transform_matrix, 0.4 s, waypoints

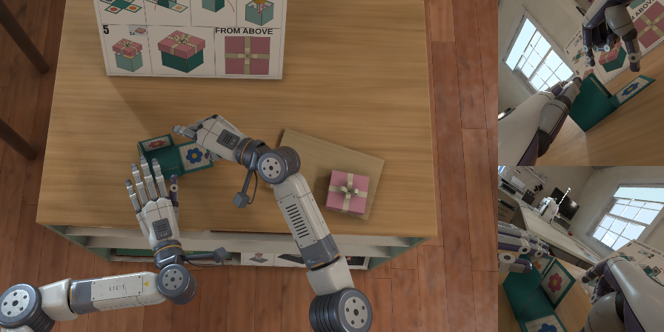R 744 -20 785, 22 55 -81, 42 69 59, 56, tips 14 -2 124, 15 95 126, 6 44 74, -10 40 66, -21 39 60. L 628 53 732, 59 26 -77, -73 -22 -64, 30, tips 56 -104 74, 27 -143 97, 4 -154 102, -17 -145 97, -40 -120 89. Base. Camera 330 -146 2023, 28 0 -96, 2 -100 1
right matrix: -0.880 0.418 0.224 0.744 0.469 0.694 0.547 -0.020 0.073 0.587 -0.806 0.785; gripper: 0.056; thumb: 0.014 -0.002 0.124; index: 0.015 0.095 0.126; middle: 0.006 0.044 0.074; ring: -0.010 0.040 0.066; little: -0.021 0.039 0.060
left matrix: 0.337 -0.735 0.588 0.628 -0.939 -0.222 0.261 0.053 -0.062 -0.641 -0.765 0.732; gripper: 0.030; thumb: 0.056 -0.104 0.074; index: 0.027 -0.143 0.097; middle: 0.004 -0.154 0.102; ring: -0.017 -0.145 0.097; little: -0.040 -0.120 0.089
base: 0.000 0.000 0.000

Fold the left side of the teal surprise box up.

right matrix: -0.928 0.282 0.242 0.739 0.370 0.756 0.539 -0.035 -0.031 0.590 -0.807 0.777; thumb: 0.014 -0.002 0.125; index: 0.015 0.096 0.125; ring: -0.010 0.041 0.066
left matrix: 0.335 -0.736 0.589 0.629 -0.940 -0.220 0.261 0.053 -0.063 -0.641 -0.765 0.732; thumb: 0.056 -0.104 0.075; middle: 0.004 -0.153 0.102; little: -0.039 -0.122 0.086
